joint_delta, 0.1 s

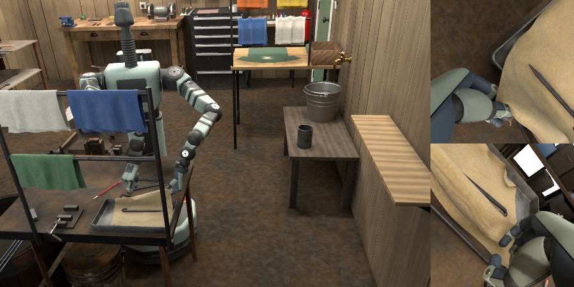R joints 93 -11 56 79 73 23 29, 508 3 761, 0 0 -100, 91 -42 0, 6, tips 15 26 91, 15 53 92, 6 36 62, -8 34 55. L joints 60 41 114 76 61 4 22, 566 142 776, 14 -90 -41, -22 -43 88, 0, tips 12 -39 105, 19 -44 106, 3 -38 104, -11 -38 102. Torso joints 691. Base. Camera 1912 309 1724, -88 4 -47, 7 100 -4

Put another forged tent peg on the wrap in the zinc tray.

R498499498496497501498499t500500500i500500500m500500500r500500500 L500500500500500500499500t505467483i496523489m501508495r500500500 B500500500
